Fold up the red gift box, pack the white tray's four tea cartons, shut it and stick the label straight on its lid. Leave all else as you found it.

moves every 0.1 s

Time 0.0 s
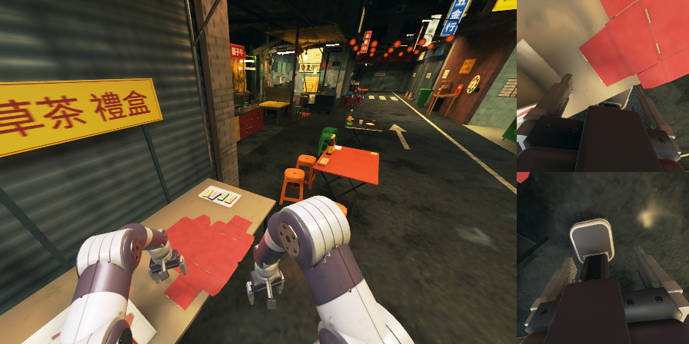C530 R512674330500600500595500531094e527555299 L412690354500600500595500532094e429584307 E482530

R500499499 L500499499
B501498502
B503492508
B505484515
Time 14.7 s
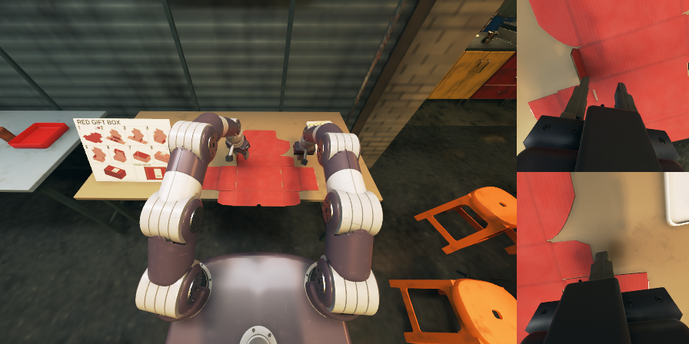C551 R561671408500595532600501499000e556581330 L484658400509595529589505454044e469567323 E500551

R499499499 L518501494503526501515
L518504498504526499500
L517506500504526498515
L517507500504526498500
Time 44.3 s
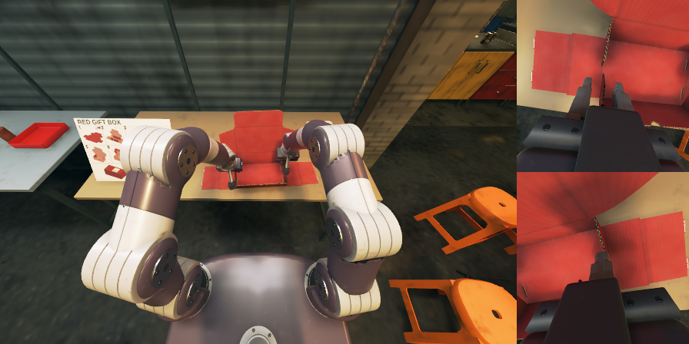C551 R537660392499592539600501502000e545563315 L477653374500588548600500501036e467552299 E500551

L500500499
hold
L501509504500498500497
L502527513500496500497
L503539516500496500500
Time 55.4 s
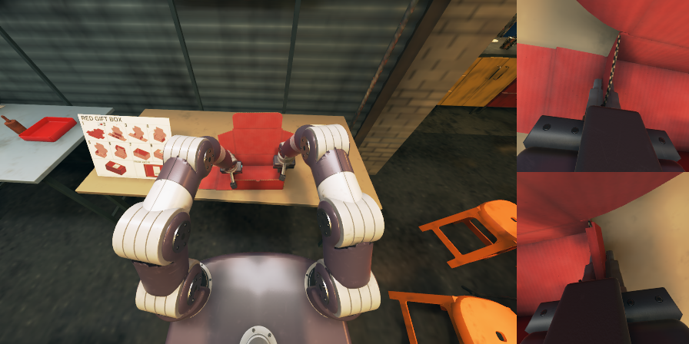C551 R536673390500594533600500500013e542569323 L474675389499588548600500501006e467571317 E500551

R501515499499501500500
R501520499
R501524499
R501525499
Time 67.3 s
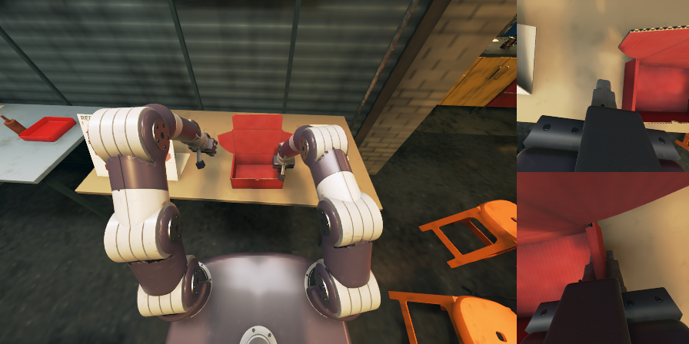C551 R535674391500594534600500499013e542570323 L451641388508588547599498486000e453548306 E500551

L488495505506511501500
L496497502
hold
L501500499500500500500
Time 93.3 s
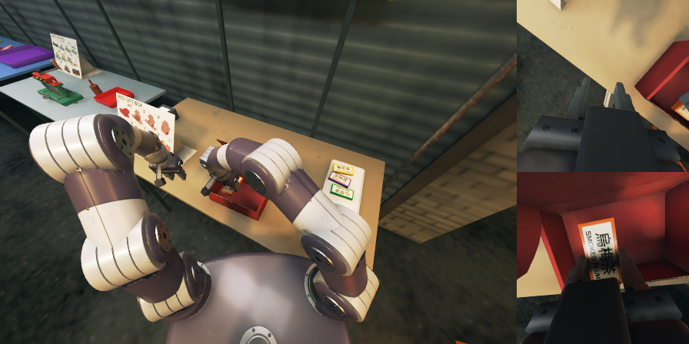C551 R478659355511597522590499457050e512563301 L422646358500598520600500501038e444546296 E500551

R499545506
R500542505
R501530502
R501517500
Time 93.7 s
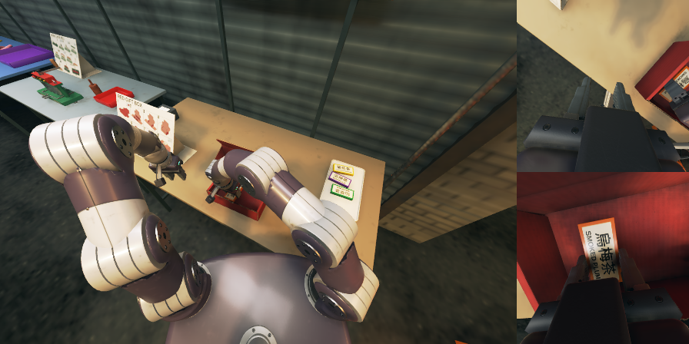C551 R478675357511597522590499456050e508573306 L422646357500598519600500501038e444546296 E500551

R501509499
R501504499500499500511
hold
R500501499
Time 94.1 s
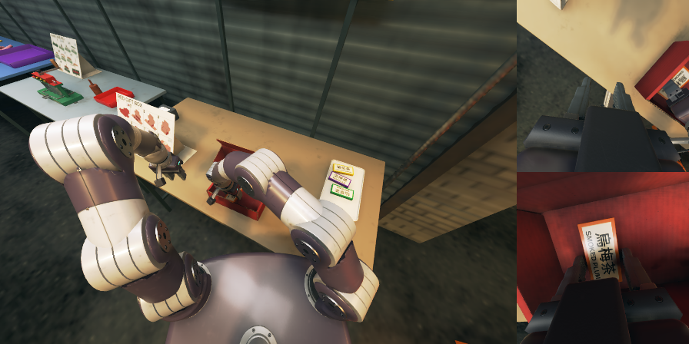C551 R477677357511597522590499457061e507575307 L422646358500598519600500501038e444546296 E500551

hold
R501497499
R501484499
R502469498
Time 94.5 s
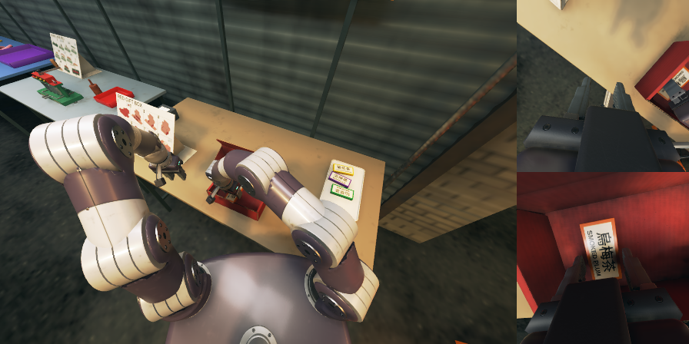C551 R477675357511597522590500457061e507573306 L422646357500598519600500501038e444546296 E500551

R506452489500501500500
R513445477500502500500
R529456465500505500500
R546473457500510500500
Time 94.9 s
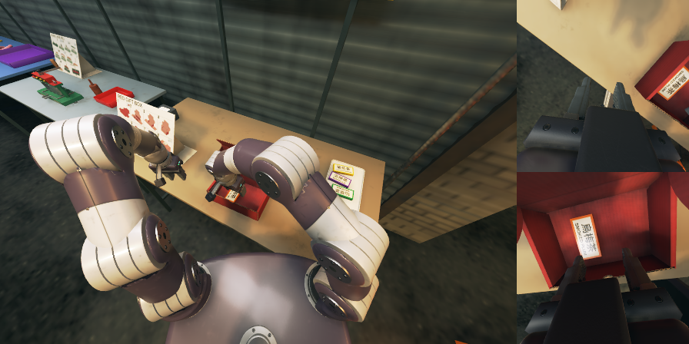C551 R486654346511597523588501453061e517557296 L422646358500598519600500501038e444546296 E500551

R556487456499514499500
R561492458499517499500
R559483463499519499500
R557472469499520499500e539474468 Le500501500
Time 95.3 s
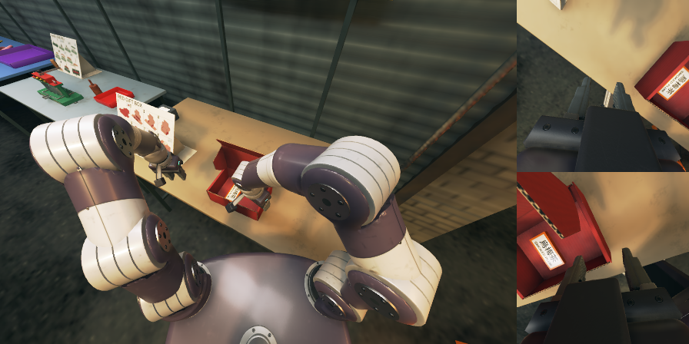C551 R510647329516597519573502432061e533545282 L422646358500598519600500501038e443546296 E500551

R560468482499522499500
R562473496499524499500
R565491511499526499500
R565508521499527498500
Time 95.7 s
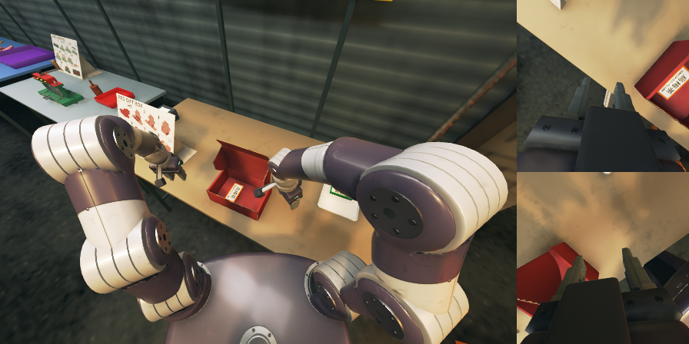C551 R537640330520597512545501410061e546539273 L422646358500598520600500501038e443547297 E500551

R565517525499526498500
R564519526500526498500
R564518527500525498500
R564518529500525498500
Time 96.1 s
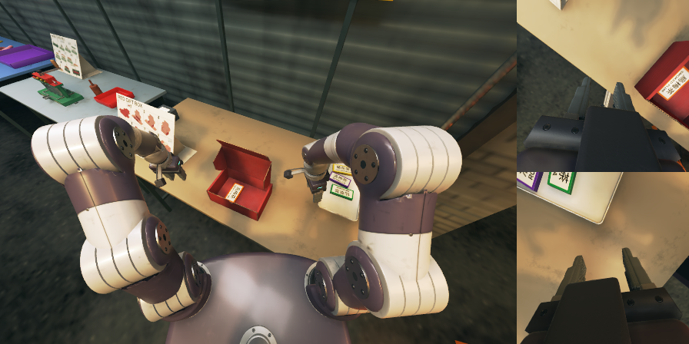C551 R561647340523597502513499401061e551544287 L422647358500598520600500501038e443547296 E500551

R564518530501525498500
R562518531501524498500
R561520532501524498500
R557524530501523498500
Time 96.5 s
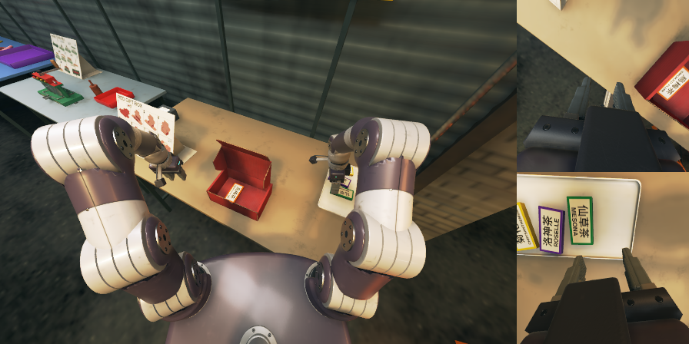C551 R591657355522597492472499404061e562554306 L422647358500598520600500501038e443547296 E500551

R545528523501518498500
R530529516501512498500
R515518508
R505506502501502499500
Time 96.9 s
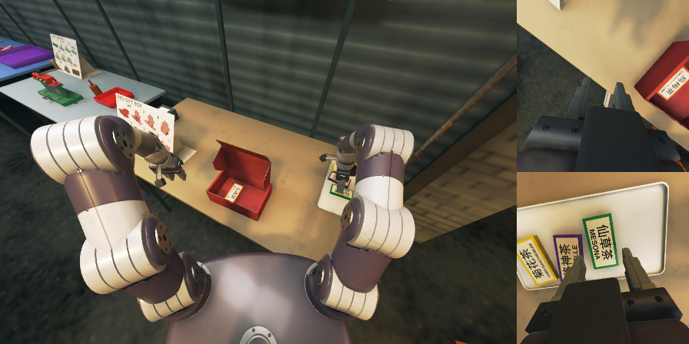C551 R601667360522597488457499410061e570566316 L422646357500598519600500501038e443547296 E500551

Re502493505
R500499499
R501502499
R502513497
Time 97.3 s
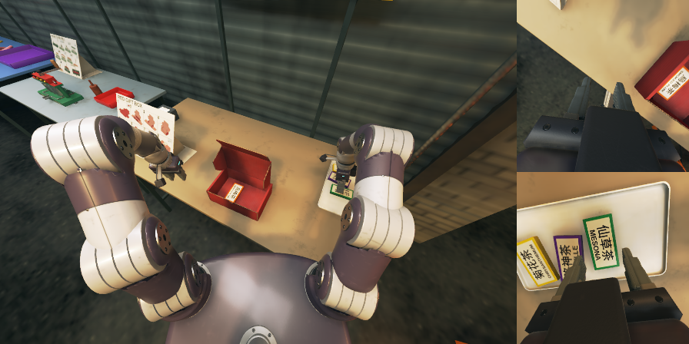C551 R602668360522597489457500410061e571566317 L422646357500598519600500501038e443547296 E500551

R503524495
R504524496501499500500
R504517497
R502509497
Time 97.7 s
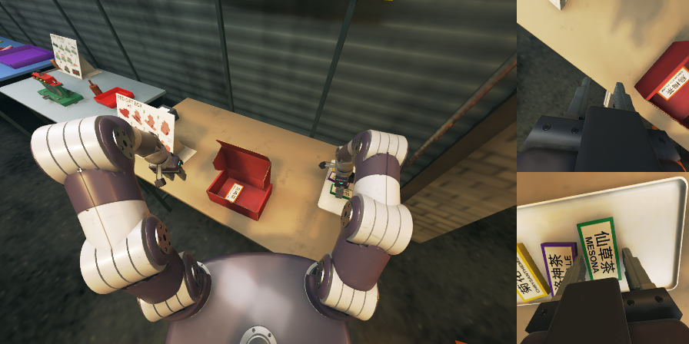C551 R603677359522597489458500409061e573571319 L422646357500598519600500501038e443547296 E500551

R501503499500500500483
R500501499
hold
hold
R499497499
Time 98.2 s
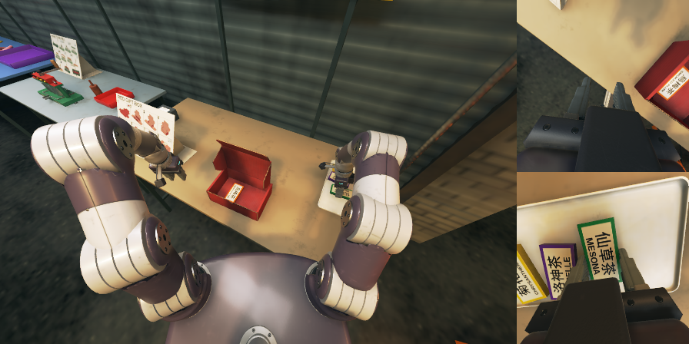C551 R603678359522597489458500409050e573572320 L422646357500598520600500501038e443547296 E500551

R497486500
R492472501
R480460496500494500500
R467455490500488500500
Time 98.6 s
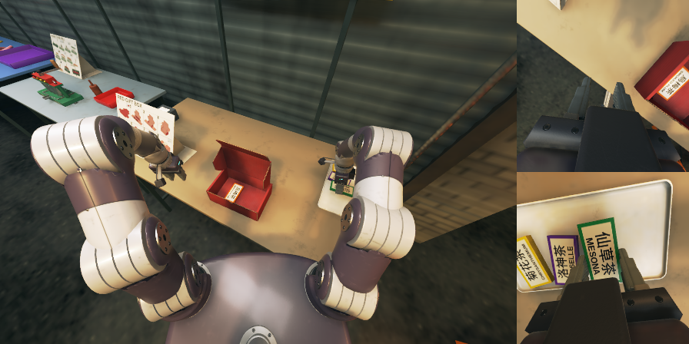C551 R601670359522597490459500409050e569564315 L422646357500598519600500501038e443547296 E500551

R453467483500482500500
R444481478499478500500
R442484475500477501500
R443478474502478501500
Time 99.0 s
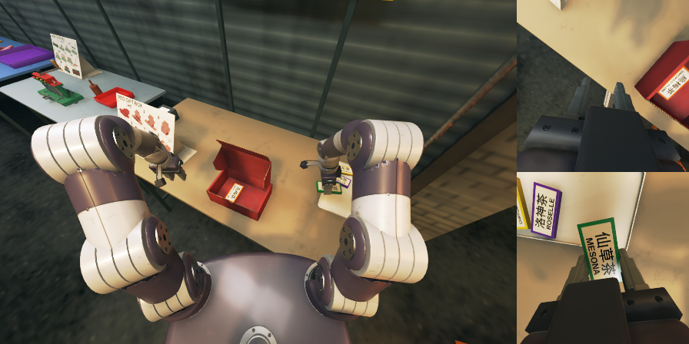C551 R580657352526597498487501401050e556552302 L422646358500598519600500501038e443547296 E500551

R449470473504482501500
R453463473506484502500
R455460474507484502500e492474447 Le500501500
R457459474506485501500
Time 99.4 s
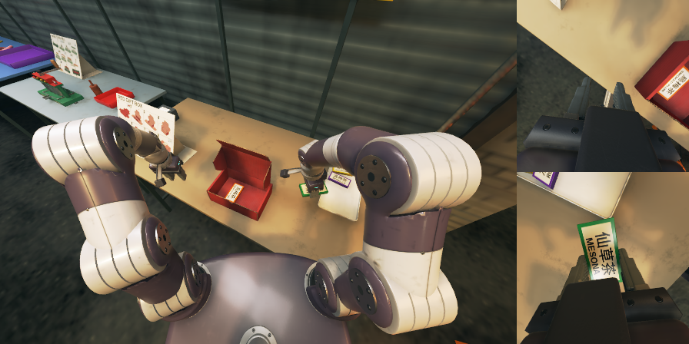C551 R555641341524596516517512402050e549541279 L422647358500598519600500501038e443547296 E500551

R456460475506485501500
R454467475505484501500
R451489478500481500500
R447513484495477498500
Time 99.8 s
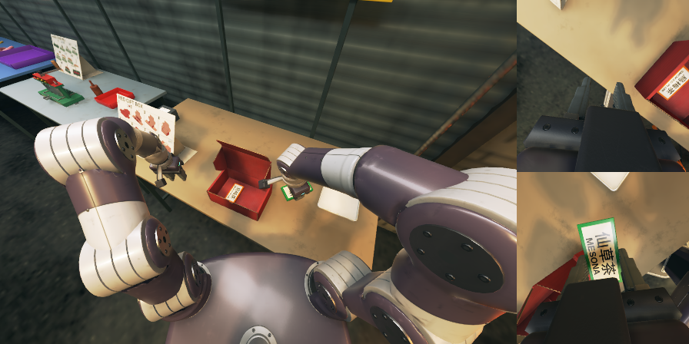C551 R535629331519594528541518411050e551538264 L422647358500598520600500501038e443548297 E500551

R450534491492477497500
R454545497490478497500
R452544505491478497500
R449536513493478498500
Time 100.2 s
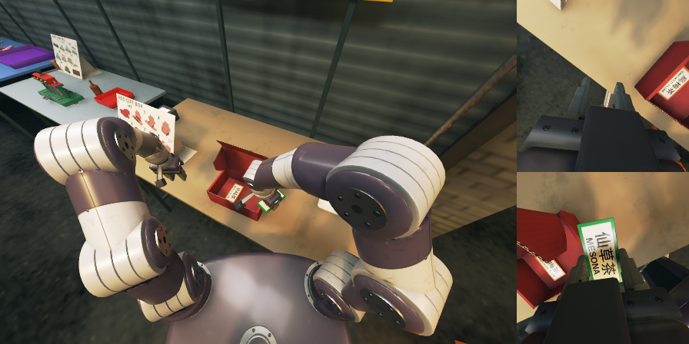C551 R514646330517596521569503428050e536543279 L422647358500598520600500501038e444548296 E500551

R446522523496480499500
R445511532499482500500
R445506538500484501500
R449505539500487502500
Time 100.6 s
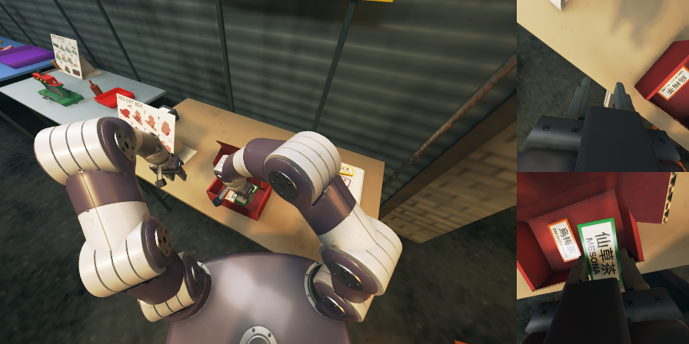C551 R490653343514597520586498448050e520553293 L422647358500598520600500501038e444548296 E500551

R459505536501490502500
R471505529
R485502516501498501500
R495500505
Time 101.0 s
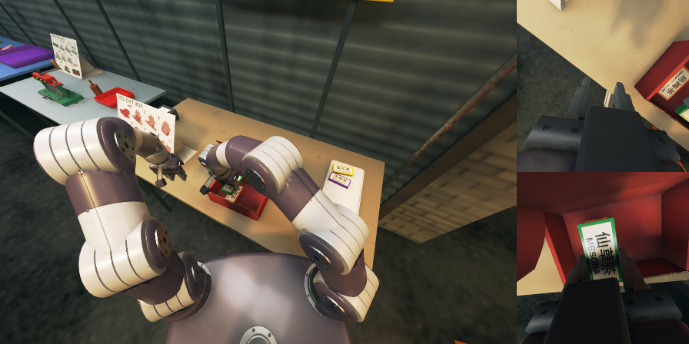C551 R478655355511597521590499456050e512562301 L422647357500598520600500501038e444548296 E500551

hold
hold
R501515501
R501531503
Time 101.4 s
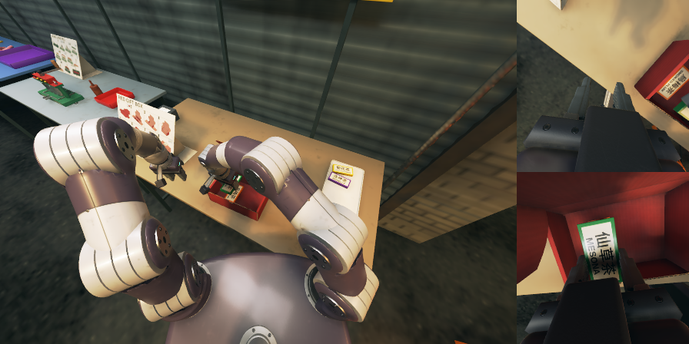C551 R477658356511597522590499457050e511563302 L422647358500598520600500501038e444548296 E500551

R501537504
R502535503
R502526501501499501500
R501516499
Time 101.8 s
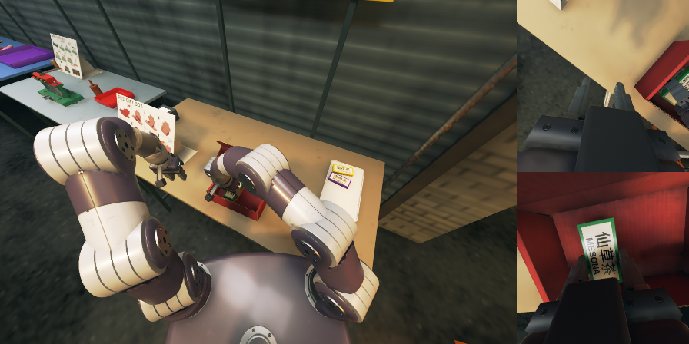C551 R477672357511597522590500457050e508571306 L422647357500598519600500501038e444548296 E500551

R501508499
R501504499500500500511
hold
hold
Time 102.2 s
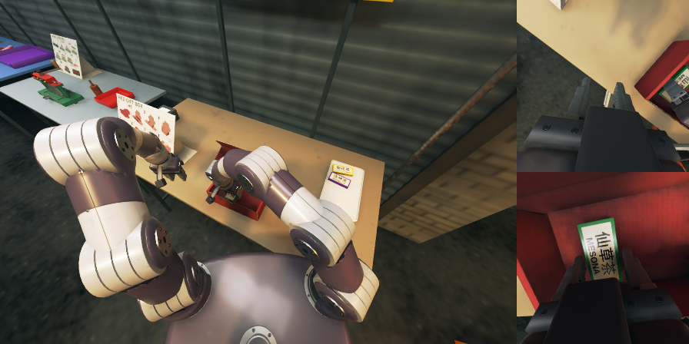C551 R477675357511597522590500457061e507573307 L422647358500598519600500501038e444548296 E500551

hold
R501497499
R501485500
R502470497
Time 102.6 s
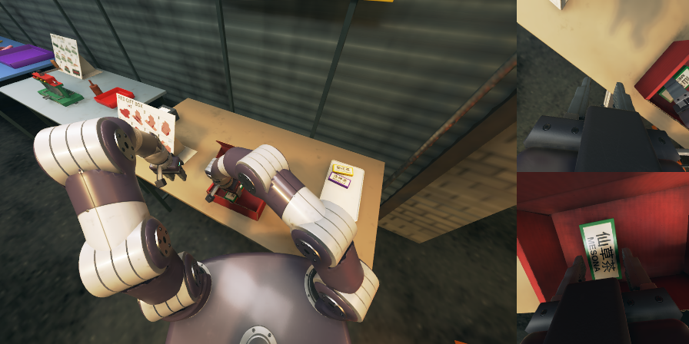C551 R477671357510597522590500457061e508571306 L422647357500598519600500501038e444548296 E500551

R509456484500501500500
R519451470500503500500
R535463461500507500500
R550480457500511499500
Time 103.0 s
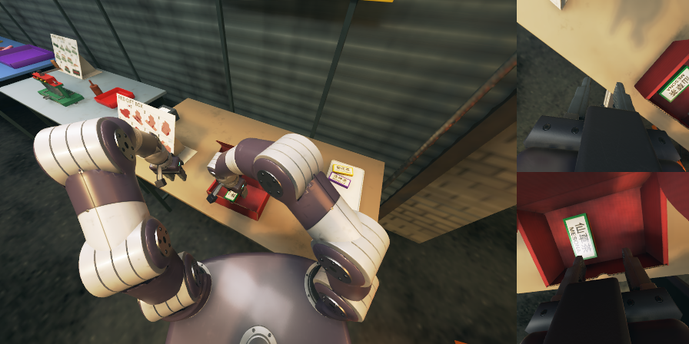C551 R485655346511597523588501453061e518555295 L422647358500598519600500501038e444548296 E500551

R558491458499514499500
R560492460499513499500
R557482465499503499500
R555468469499492499500e546471460 Le500501500
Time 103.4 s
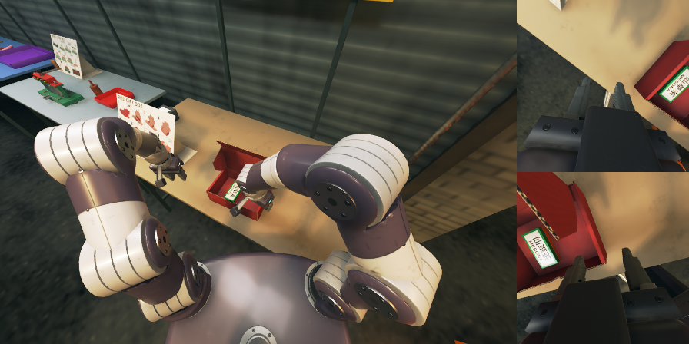C551 R512647328513597521582502443061e534544281 L422647358500598519600500501038e444548296 E500551

R549456476499481499500
R545451483499474498500
R549462495499470498500
R553480509499470499500
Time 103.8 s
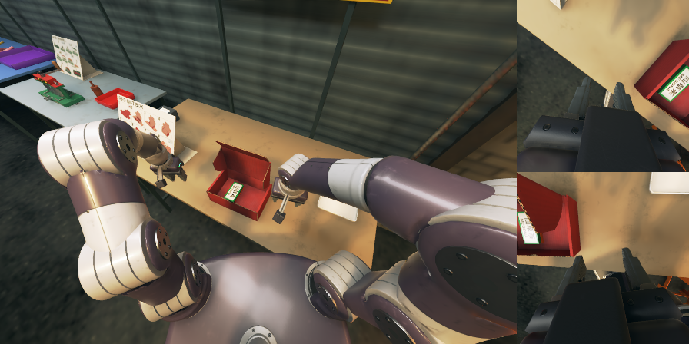C551 R532631324503597525598502480061e553536259 L422648358500598520600500501038e443549297 E500551

R553504524500475499500
R549524535500481498500
R548533540500484498500
R548533540501485498500
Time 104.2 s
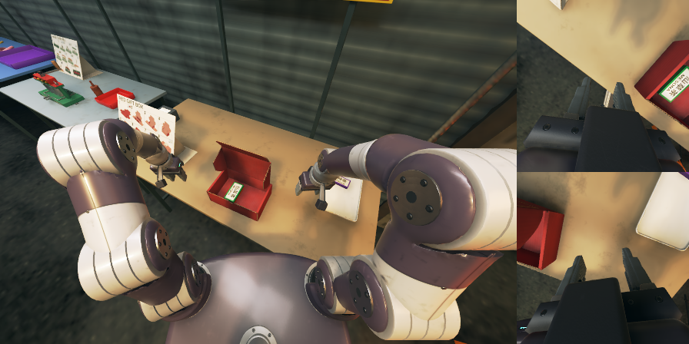C551 R553641338496597523600502509061e553537270 L422648358500598520600500501038e444549296 E500551

R549534539502485498500
R550534538502484498500
R551532537501483498500
R553529537501481498500
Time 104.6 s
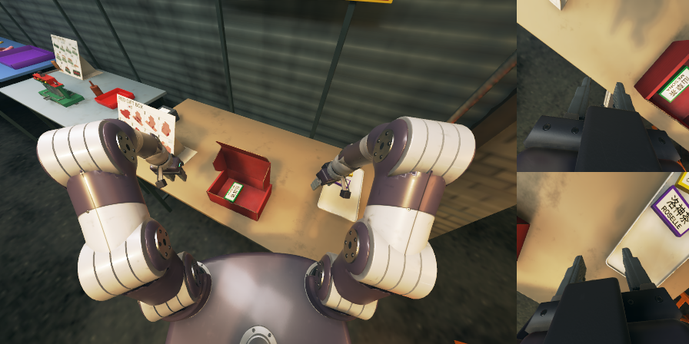C551 R575655355491597522594501534061e563546295 L422648358500598520600500501038e443549296 E500551

R557521535502477499500
R560514532502474499500
R563511529502472499500
R561511526501472499500
